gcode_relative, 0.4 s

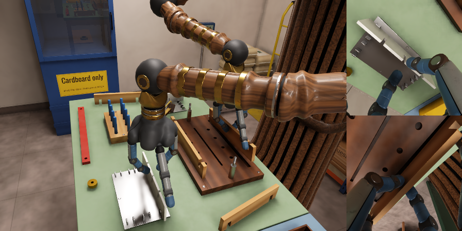R 333 71 936, -7 8 -99, -99 12 8, 5, tips 0 -13 178, 116 0 177, 0 12 178, -124 -1 174. L 670 202 952, 0 0 -100, -100 0 0, 18, tips 0 19 179, 146 0 158, 0 -18 179, -145 0 159. Base. Camera 829 722 1475, -32 -78 -53, -94 35 5

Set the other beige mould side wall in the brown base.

T1 G91 G1 X0.8 Y-0.1 Z-5.2 A0.0 B0.0 C0.0 S0.0
T2 G91 G1 X-0.4 Y-0.6 Z-0.1 A0.0 B0.0 C0.0 S18.2
